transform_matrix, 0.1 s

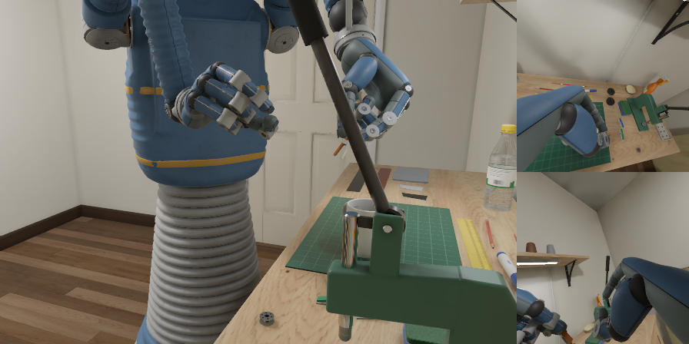R 727 -71 263, 77 52 -37, 63 -52 57, 13, tips 29 47 176, 31 103 179, 11 70 119, -19 65 107. L 773 73 238, 28 -70 -65, -63 -65 43, 0, tips 27 -62 196, 30 -89 198, 11 -71 102, -18 -68 90. Camera 1374 -383 344, -89 39 -24, 40 91 0
right matrix: -0.102 0.629 0.770 0.727 0.677 -0.524 0.517 -0.071 0.729 0.574 -0.373 0.263; gripper: 0.013; thumb: 0.029 0.047 0.176; index: 0.031 0.103 0.179; middle: 0.011 0.070 0.119; ring: -0.019 0.065 0.107
left matrix: 0.721 -0.634 0.281 0.773 -0.293 -0.646 -0.705 0.073 0.628 0.426 -0.651 0.238; gripper: 0.000; thumb: 0.027 -0.062 0.196; index: 0.030 -0.089 0.198; middle: 0.011 -0.071 0.102; ring: -0.018 -0.068 0.090

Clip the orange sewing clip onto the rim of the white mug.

right matrix: -0.100 0.629 0.771 0.727 0.677 -0.524 0.516 -0.072 0.729 0.574 -0.373 0.263
left matrix: 0.722 -0.611 0.325 0.771 -0.372 -0.738 -0.563 0.073 0.584 0.286 -0.760 0.230; thumb: 0.029 -0.078 0.191; index: 0.032 -0.075 0.192; middle: 0.011 -0.071 0.101
